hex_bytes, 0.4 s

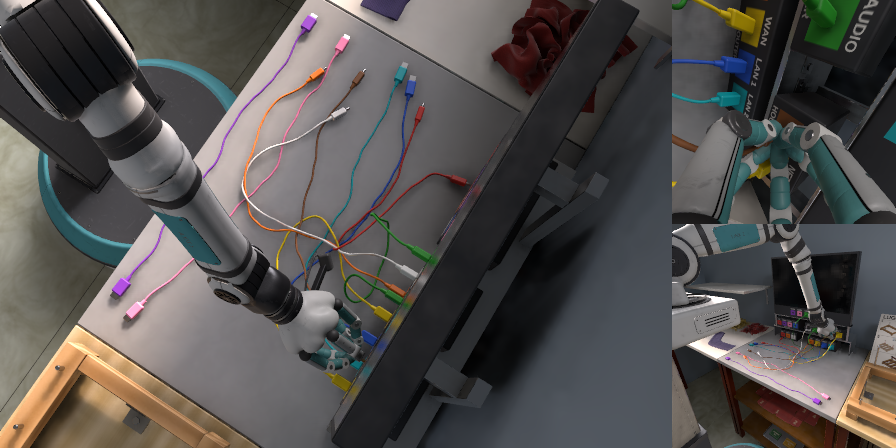R 34 1131 49, 65 64 -41, 13 -62 -77, 4, tips 0 -17 145, 1 -5 142, 3 5 142, -7 1 142, -18 -4 145. Base. Camera 1274, 1 98 22, 100 -1 0

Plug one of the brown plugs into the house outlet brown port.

81880D817800800800F95800800800800800800800800800800800800800800800800800800
